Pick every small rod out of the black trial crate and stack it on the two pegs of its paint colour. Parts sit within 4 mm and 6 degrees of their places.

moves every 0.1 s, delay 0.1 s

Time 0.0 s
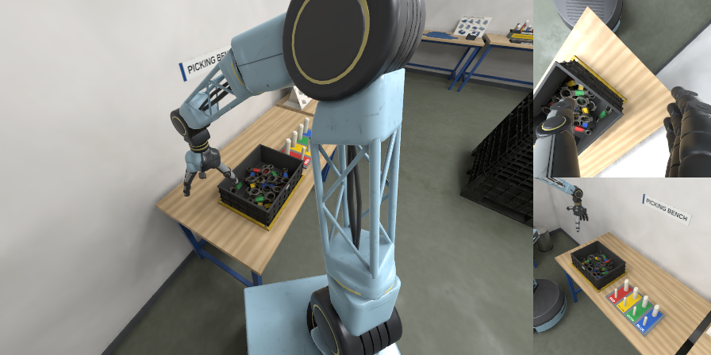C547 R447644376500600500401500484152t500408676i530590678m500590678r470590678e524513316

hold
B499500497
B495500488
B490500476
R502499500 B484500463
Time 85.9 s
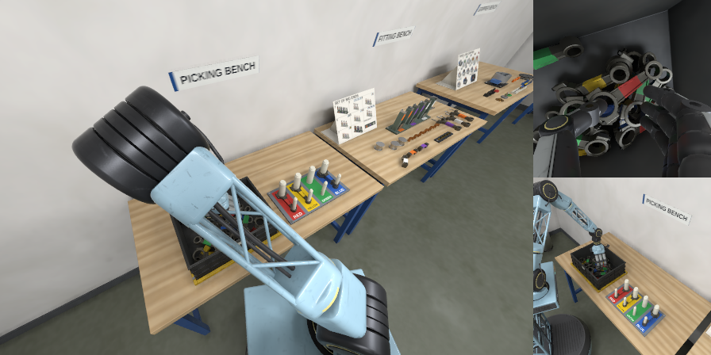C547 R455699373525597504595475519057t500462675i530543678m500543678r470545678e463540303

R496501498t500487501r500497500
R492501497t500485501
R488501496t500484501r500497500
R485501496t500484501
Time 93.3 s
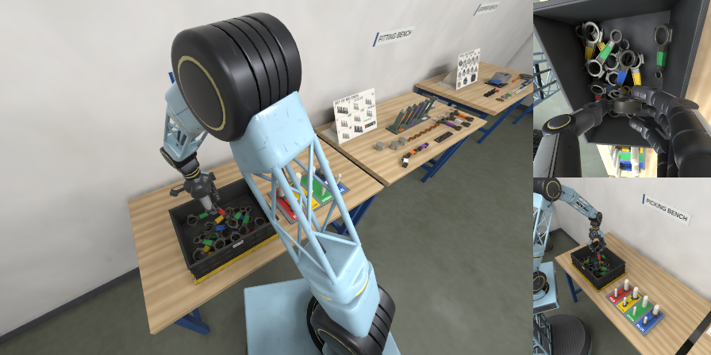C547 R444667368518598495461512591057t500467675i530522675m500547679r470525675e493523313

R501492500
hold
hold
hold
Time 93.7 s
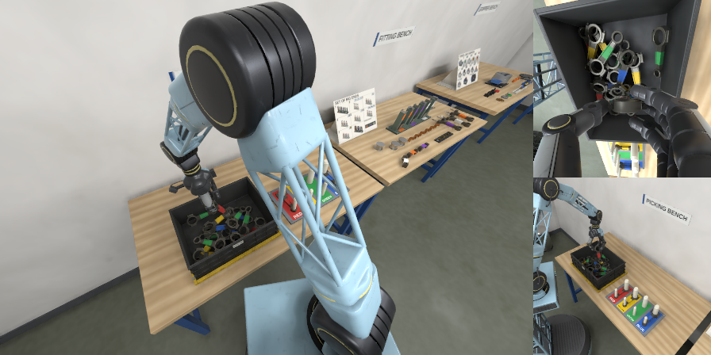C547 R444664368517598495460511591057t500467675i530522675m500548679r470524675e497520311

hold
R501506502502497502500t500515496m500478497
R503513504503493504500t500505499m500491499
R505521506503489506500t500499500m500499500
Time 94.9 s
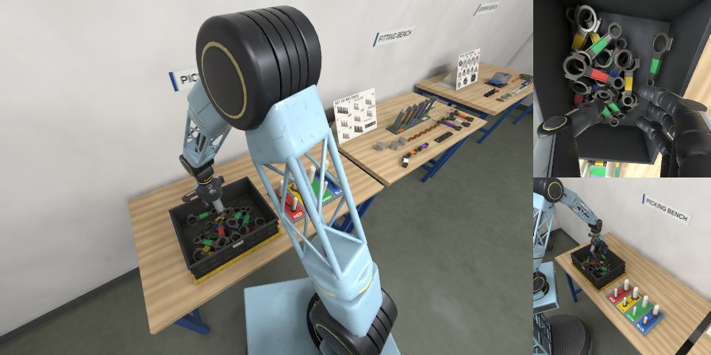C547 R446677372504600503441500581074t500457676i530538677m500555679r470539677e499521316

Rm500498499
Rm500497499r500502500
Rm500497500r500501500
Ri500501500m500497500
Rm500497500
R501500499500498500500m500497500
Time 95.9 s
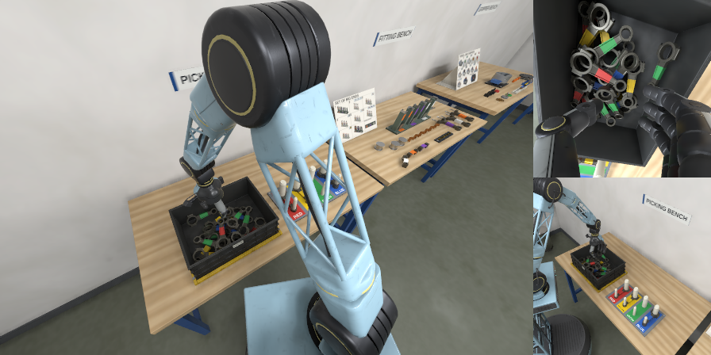C547 R447676369502600504426499568069t500455676i530543678m500547678r470543678e501520315

R506495466500456502500m500497500
R507498465500457502500m500497500
R507504468500467501500
R506509472499478501500
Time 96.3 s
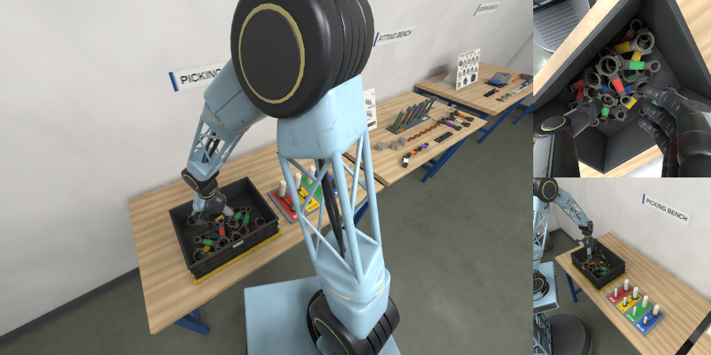C547 R450675355496600505401496514066t500455676i530543678m500544678r470543678e510515312

R502507483499489500500
R501503493499496500500
R500500499
hold
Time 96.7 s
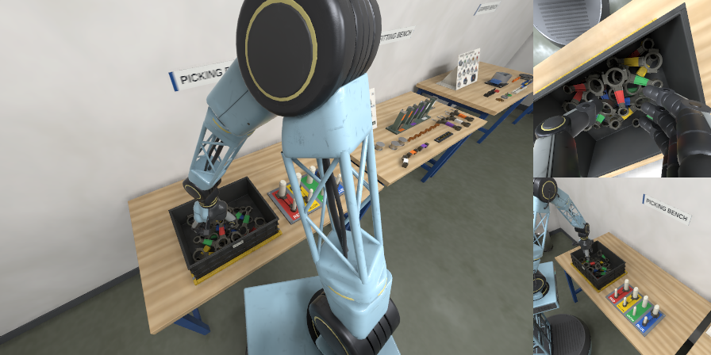C547 R451677349495600504400495499065t500455676i530543678m500544678r470543678e512514311

hold
hold
R500507502499500499500t500502500i500498500m500498500r500498500
R500515505t500505500i500495500m500495500r500495500
R499520507498501498500t500509500i500492500m500492500r500492500
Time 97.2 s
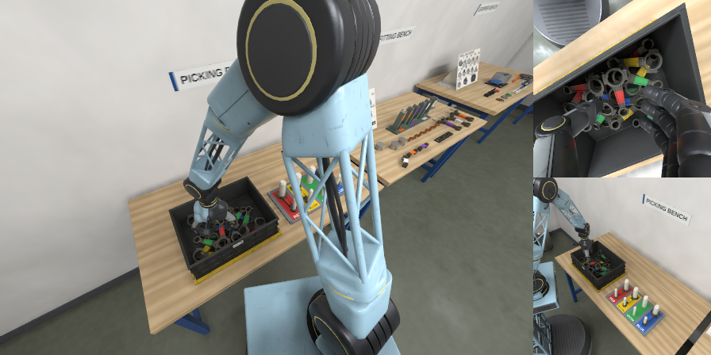C547 R451678349496600503400496499065t500456676i530543678m500543678r470542678e512515313

R500520507498501498500t500511500i500490500m500489500r500489500
R500520506498500498500t500503500i500499500m500498500r500499500
R500520506499500498500t500511497i500494499m500494499r500494499
R500520506499500498500t500502500i500498500m500498500r500498500
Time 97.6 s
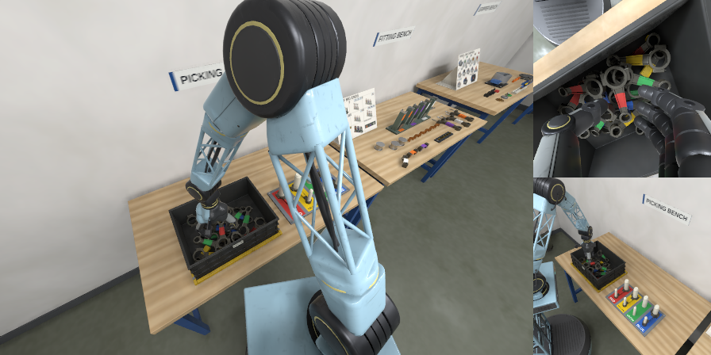C547 R450686352498600500400498500047t500464676i530534678m500534678r470533678e506520320

R500519505499500498500t500503500i500495500m500495500r500496500
R500519504499501499500t500505500i500497500m500497500r500497500
R500519502499501499500t500515496i500493498m500492498r500493498
R500518501t500499500i500501500m500499500r500500501
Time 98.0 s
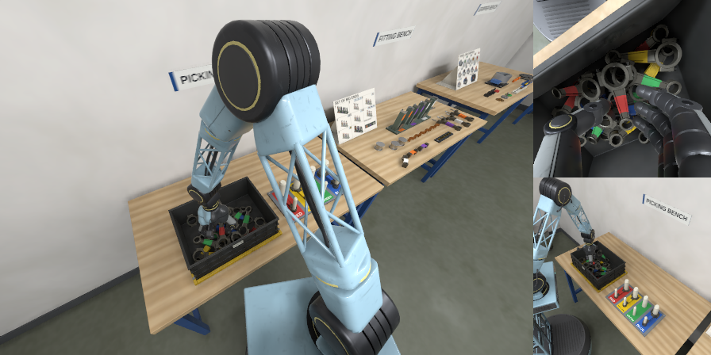C547 R450695354501600498400501501039t500469675i530530678m500530678r470530678e501525326

R501516500i500501501r500501501
R501510500t500492502
hold
R501503500
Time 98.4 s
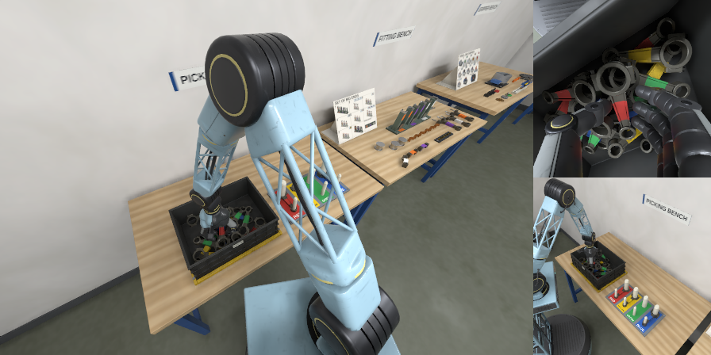C547 R450701354502600498400502501036t500470675i530530678m500529678r470529678e497529329

Rr500502501
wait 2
Rt500503500i500496500m500497500r500498501
Rt500504500i500495500m500496500r500497501
Ri500495500m500496500r500497501
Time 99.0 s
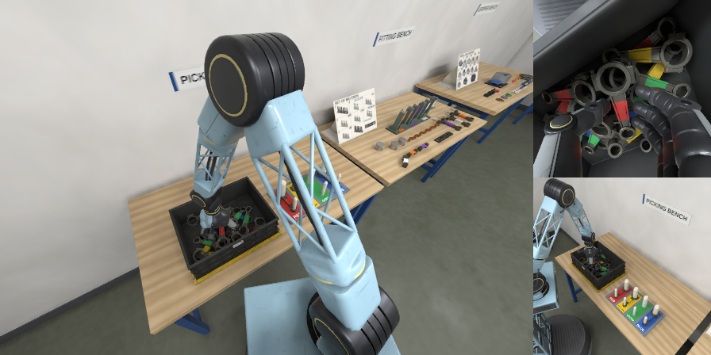C547 R450701354501600499400501501037t500469675i530529678m500529678r470528677e497529329

Rt500504501i500495500m500496501r500496501
Rt500504500i500495500m500496500
R502503500499500499500t500499500i500495500m500495500r500495500
Rt500499500i500495500m500494500r500495500
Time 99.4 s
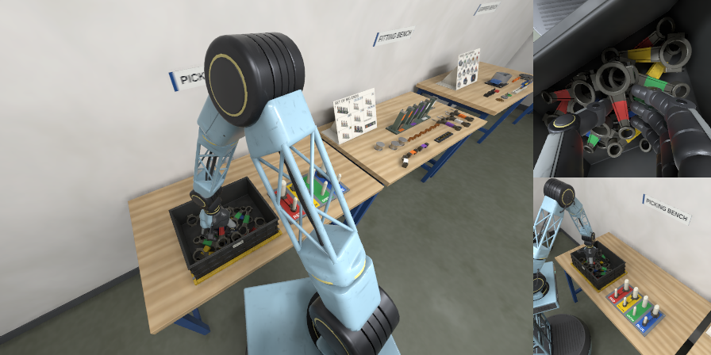C547 R450700354501600499400501501028t500473676i530523678m500524678r470527678e497529329

Ri500495500m500495500r500495500
Ri500495500m500495500r500495500
Ri500495500m500499500r500495500
Ri500495500r500495500
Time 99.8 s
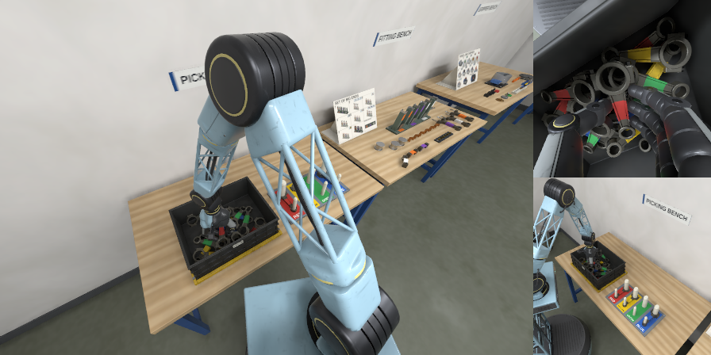C547 R450701355500600499400501500024t500472676i530517678m500519679r470525678e497529329

Ri500495500r500495500
Ri500494500r500500501
Rt500506499i500497499m500496499r500498500
Rt500516495i500493497m500491497r500493498
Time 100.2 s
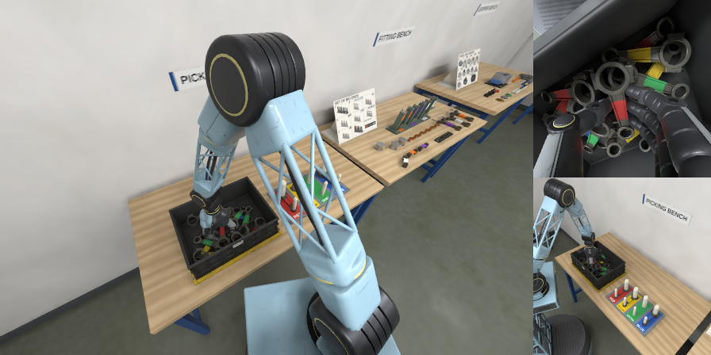C547 R450700355501600499400501500024t500471676i530513679m500518679r470523678e497529329

Rt500525490i500489494m500487495r500488496
Rt500526489i500487494m500486495r500486496
Rt500526489i500486494m500485494r500486496
hold
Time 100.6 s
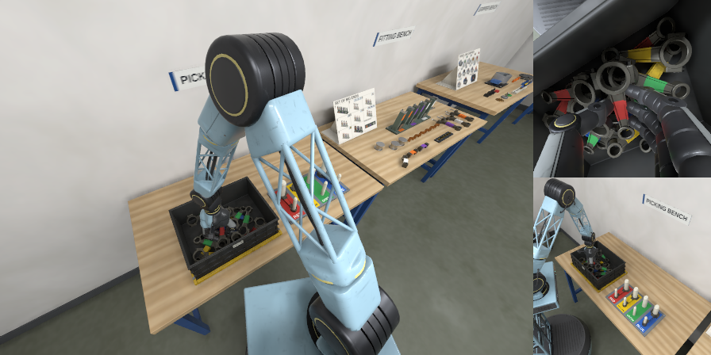C547 R450701354501600498400501500019t500474675i530513678m500517678r470522677e497529329

hold
R502494500e500496495
R502485500e506491490
R500472501e515485486
R501463502e521481484
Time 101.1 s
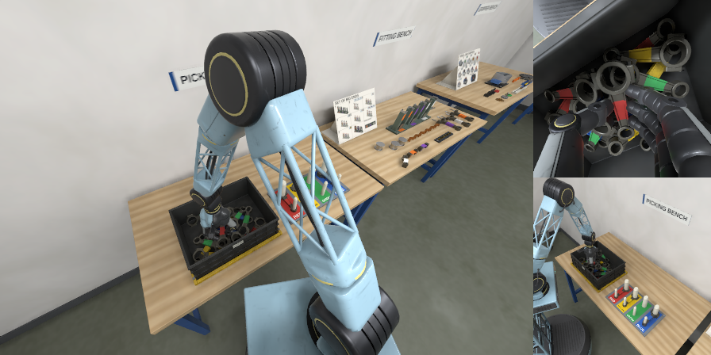C547 R451698354501600498400501501019t500475675i530513678m500517678r470522678e498527327

R501455505e525478481
R501454506500500500500e526479479
R501460506e522484482
R501471504500500500500e516489487
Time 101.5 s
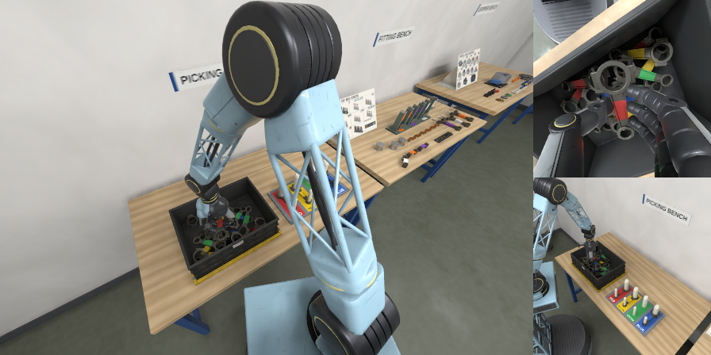C547 R451682356501600498400501500019t500475675i530513678m500516678r470522678e508519319

R500484503
hold
R500498500500500500500
R500499500
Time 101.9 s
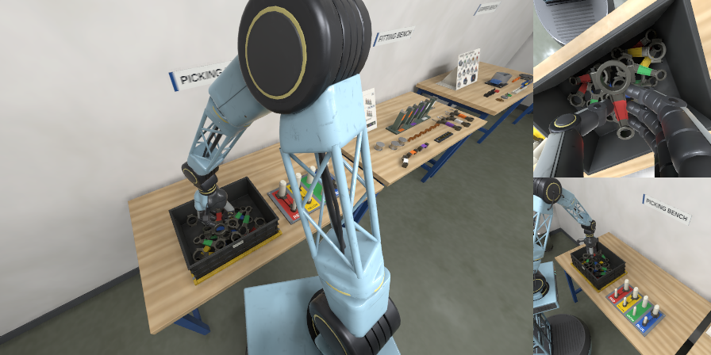C547 R451674357501600499400501500019t500475675i530513678m500516678r470522678e512516316

hold
hold
hold
hold
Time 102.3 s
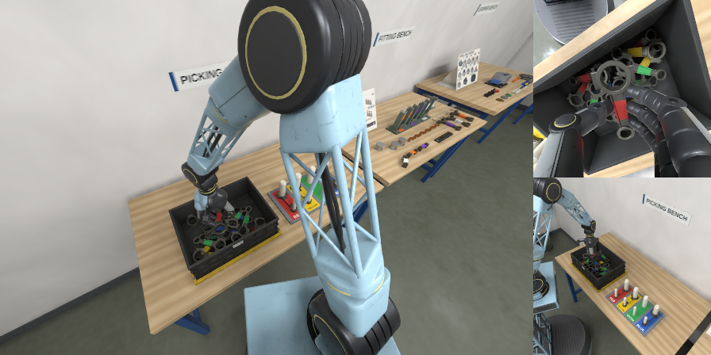C547 R451674357501600499400501500019t500475675i530513678m500516678r470522678e512516316

R510497506500507500500
R521496513501516500500
R535494521501528501500
R543494526501537501500
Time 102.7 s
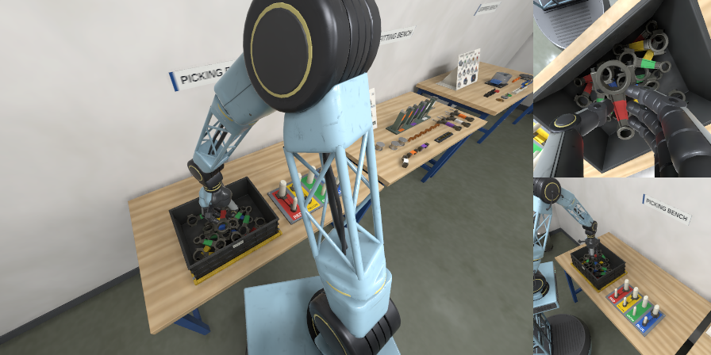C547 R456673361501600499401501515019t500475675i530513678m500516678r470522678e513515315

R546495529502543501500
R545497528502545500500
R541498526501547500500
R539500525501547499500
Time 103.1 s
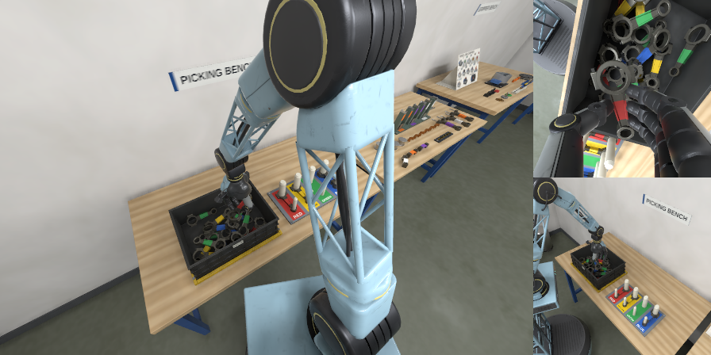C547 R475672372500600501428499570019t500475675i530513678m500516678r470522678e519513313

R539500524501547499500
R538501523501546499500
R538501524501547499500
R538501524501547499500
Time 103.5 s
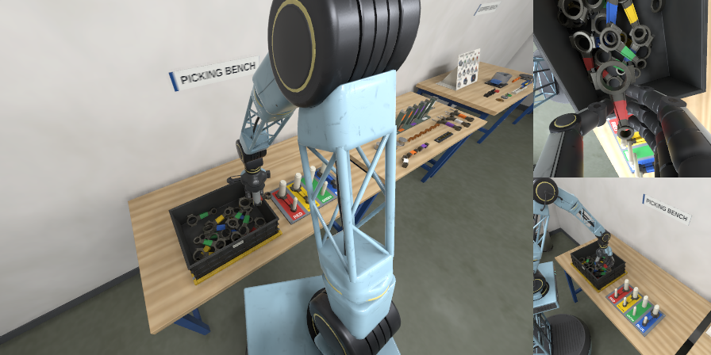C547 R490673382501600502488498599019t500475675i530513678m500516678r470522678e519513314

R538501524501547499500
R538501524501546498500
R539501525501546498500
R540503526501546498500
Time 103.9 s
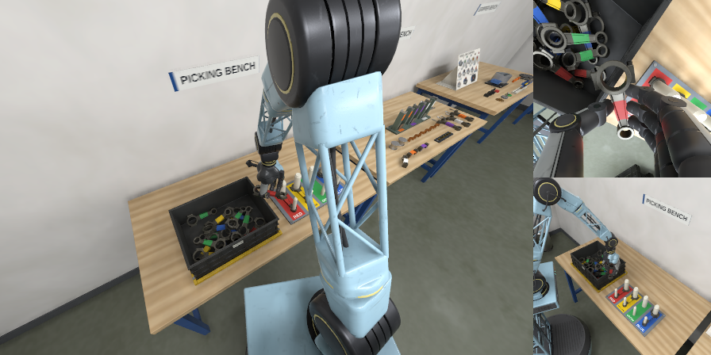C547 R506673392504600501552497585019t500475675i530513678m500516678r470522678e518515318

R543507528500543499500
R544511528500537499500
R538513525501526499500
R530512518501516499500
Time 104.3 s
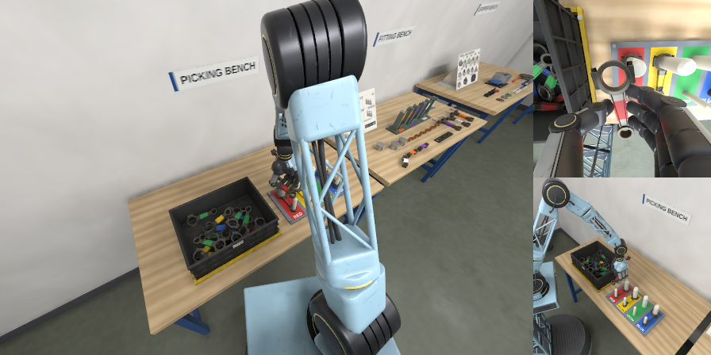C547 R523677404505600498590496542019t500475675i530513678m500516678r470522678e515521327

R517508510501507500500
hold
R500499500
hold
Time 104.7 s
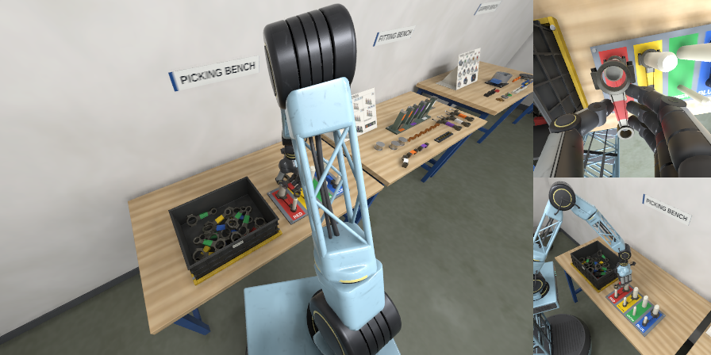C547 R529680408505600498594496533019t500475675i530513678m500516678r470522678e516524333

R500499500500500500500
hold
hold
R499504501501501500500
